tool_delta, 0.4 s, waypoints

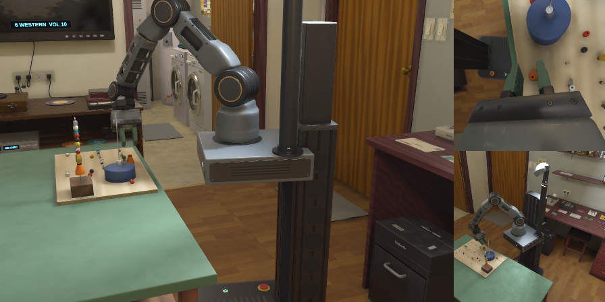R -323 420 1488, 22 74 -63, -94 -1 -34, 27. Base. Camera 516, 0 29 96, 100 0 0

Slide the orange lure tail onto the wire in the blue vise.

R476500526500500500500
